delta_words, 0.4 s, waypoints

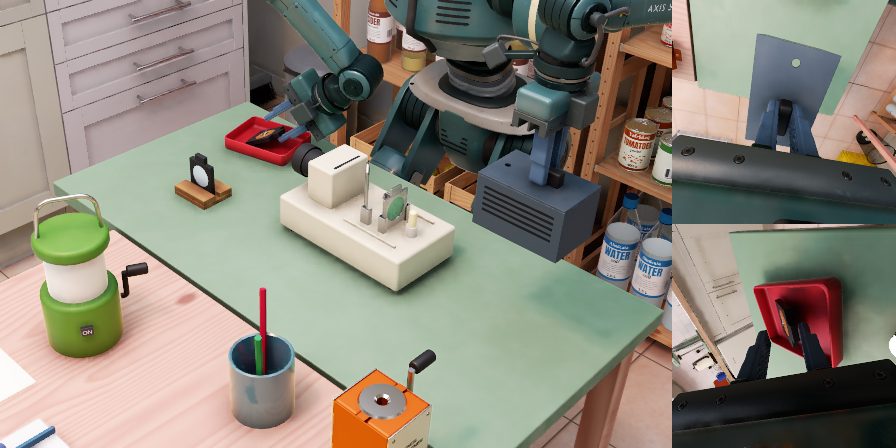R -80 804 1482, -66 65 38, 56 76 -33, 34. L 271 592 993, -1 100 -1, 69 1 72, 14. Base. Camera 854, 1 56 83, 100 -3 0

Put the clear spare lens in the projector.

R right 16 up 28 near 7 tipaway 0 L up 1 tipaway 0 close 5 B501500500
